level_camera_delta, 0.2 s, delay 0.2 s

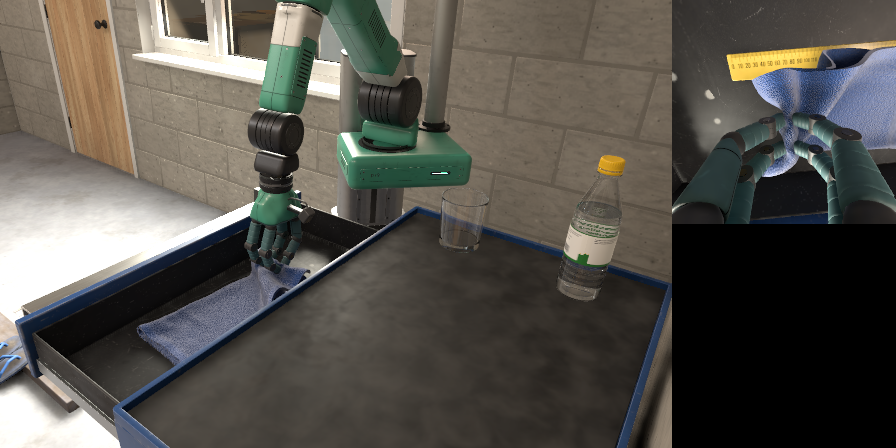R -103 512 850, -3 100 -3, -64 -4 -76, 3, tips 18 -3 146, 18 16 146, -18 17 145, -18 -2 146. Camera 572, 1 45 89, 100 -2 0

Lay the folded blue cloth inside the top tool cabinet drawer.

R517532530503494497497t501528480i500459475m500462477r500537471
